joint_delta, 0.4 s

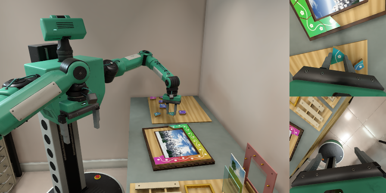R joints 85 49 -58 123 -77 115 -104, 448 -225 293, 0 -1 -100, 0 -100 1, 110. L joints 54 96 -69 123 85 -75 -45, 380 500 72, -1 0 -100, -96 -29 1, 38. Torso joints 557. Base. Camera 981 -581 638, -57 75 -35, 80 60 -1

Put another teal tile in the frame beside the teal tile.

L499416528532467449272490 B500500500
